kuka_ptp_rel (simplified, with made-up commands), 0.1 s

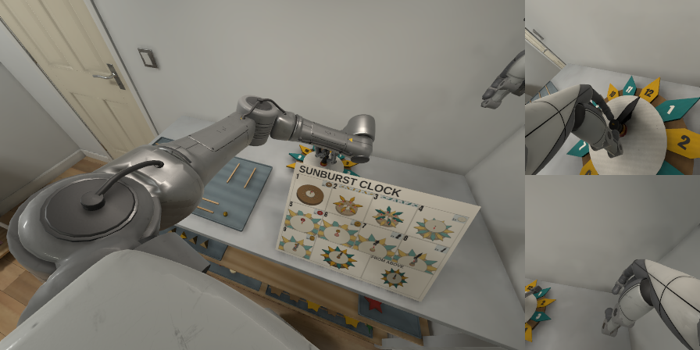R joints 99 53 -74 72 -98 71 -128, 760 -132 1264, 1 14 -99, 99 -10 0, 17, tips 16 28 122, 18 74 124, 7 47 80, -11 44 72. L joints 74 29 -84 73 59 -96 139, 753 169 918, 3 -8 -100, -23 -97 7, 11, tips 17 -33 122, 19 -70 123, 7 -48 68, -12 -47 60. Torso joints 788. Base. Head 35 48. Camera 122 45 1485, 54 38 -75, 57 -82 0

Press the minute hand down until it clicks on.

R: GRIP(16.7)
L: GRIP(11.5)
L: SET_thumb({thumb_x -0.4, thumb_y 1.2, thumb_z -0.1})
L: SET_index({index_x -1.0, index_y 0.6, index_z 0.0})
L: SET_middle({middle_x 0.0, middle_y 0.0, middle_z 3.0})
L: SET_ring({ring_x 0.0, ring_y 0.0, ring_z 2.0})
